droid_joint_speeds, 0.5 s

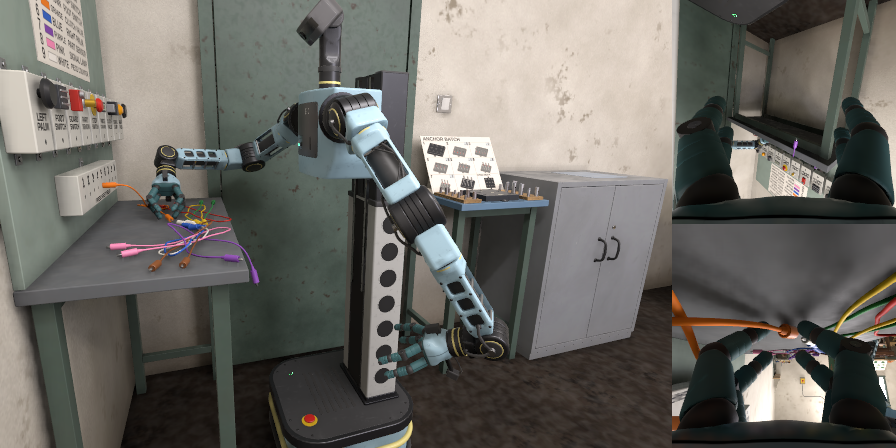R joints 40 48 -40 83 104 -77 -164, 507 -183 849, 0 74 -67, -100 -1 -1, 26, tips 18 -21 131, 19 21 131, -19 21 131, -19 -21 131. L joints -14 50 -118 42 67 98 -97, 3 365 605, 64 -67 -39, 68 72 -12, 112, tips 19 66 131, 19 -66 131, -19 -66 131, -19 66 131. Torso joints 643. Base. Camera 420 1070 1101, -34 -91 -24, -94 34 2

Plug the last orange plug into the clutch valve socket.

[0.03, -0.03, -0.02, -0.03, 0.00, -0.04, -0.03, 0.85, 0.000, 0.009, 0.000, 0.000, -0.010, 0.000, 0.000, -0.008, 0.000, 0.000, 0.007, 0.000, 0.00, 0.00, 0.00, -0.01, 0.00, 0.00, 0.00, 0.00, 0.000, 0.000, 0.000, 0.000, 0.000, 0.000, 0.000, 0.000, 0.000, 0.000, 0.000, 0.000, 0.001, 0.000, 0.000, 0.000]
